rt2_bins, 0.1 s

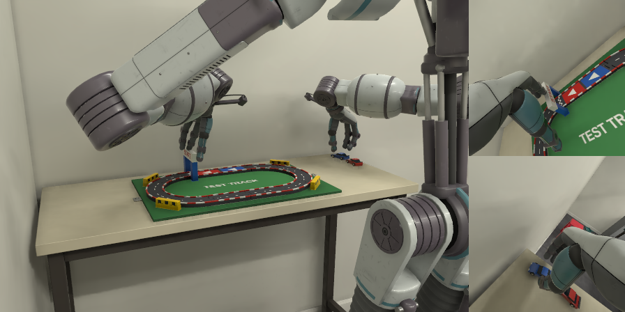R 717 -298 43, 9 1 -100, 21 -98 1, 45, tips 21 26 153, 30 91 155, 6 91 155. L 606 307 107, 3 21 -98, -100 -4 -4, 113, tips 21 9 153, 28 -124 155, 6 -125 154. Base. Camera -652 627 418, 91 -33 -25, -34 -94 -1

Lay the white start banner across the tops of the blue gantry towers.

0 128 128 128 128 128 128 158 128 128 128 128 128 128 128 128 128 128 128 128 128 128 128 2 128 128 128 128 127 127 128 128 128 128 128 128
